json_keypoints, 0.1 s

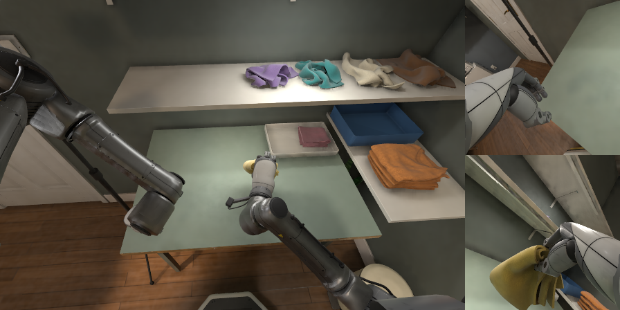R 569 -139 1001, 76 -25 -60, 57 -20 80, 6, tips 16 35 136, 26 57 136, 6 58 137, -11 53 132. L 389 235 923, -4 -7 -100, -50 -86 9, 33, tips 15 -26 134, 25 -75 136, 7 -75 135, -11 -75 131. Base. Camera 132 -4 1563, 65 -4 -76, -6 -100 0
{"right": {"points": [478.5, -108.6, 1073.0, 561.8, -136.1, 990.0, 576.8, -141.3, 1011.0], "thumb": [15.8, 34.7, 135.5], "index": [25.7, 56.6, 136.3], "middle": [6.1, 57.9, 136.8], "ring": [-11.3, 53.0, 131.9]}, "left": {"points": [394.9, 244.4, 1042.6, 376.4, 212.7, 925.4, 402.6, 258.2, 920.8], "thumb": [14.6, -26.1, 134.0], "index": [24.9, -74.9, 135.6], "middle": [6.8, -75.2, 135.5], "ring": [-11.5, -75.4, 130.9]}, "base": [0.0, 0.0, 0.000]}

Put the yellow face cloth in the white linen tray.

{"right": {"points": [498.3, -128.0, 1071.7, 583.7, -157.5, 992.1, 595.0, -161.5, 1008.1], "thumb": [18.8, 56.7, 128.5], "index": [22.5, 44.1, 131.3], "middle": [6.1, 50.6, 133.6], "ring": [-11.2, 52.0, 131.5]}, "left": {"points": [395.0, 244.3, 1042.5, 376.3, 212.4, 925.3, 402.8, 258.4, 920.7], "thumb": [14.6, -25.8, 134.4], "middle": [6.7, -75.6, 135.5]}, "base": [0.1, 0.0, 0.000]}
